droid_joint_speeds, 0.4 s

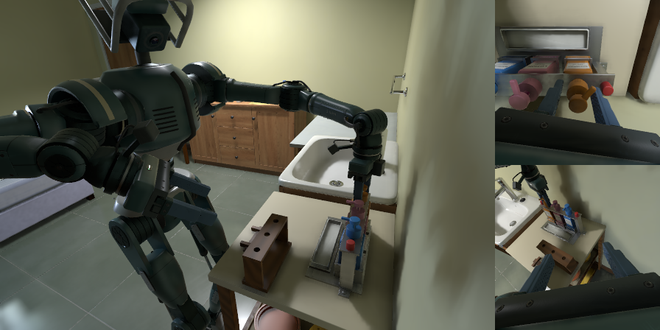R joints 60 104 -62 141 -80 29 -7, 379 -252 308, 61 54 -57, 67 -75 0, 80. L joints 82 18 -88 54 -96 85 -157, 601 141 141, 0 0 -100, 23 97 0, 46. Torso joints 446. Base. Camera 635 -543 546, -45 79 -42, 88 46 -8

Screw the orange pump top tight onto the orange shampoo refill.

[0.00, 0.00, 0.00, 0.00, 0.00, 0.00, 0.00, 0.27, 0.04, 0.01, 0.01, 0.02, 0.02, 0.04, 0.00, 0.36, 0.000, 0.000, 0.000, 0.000]
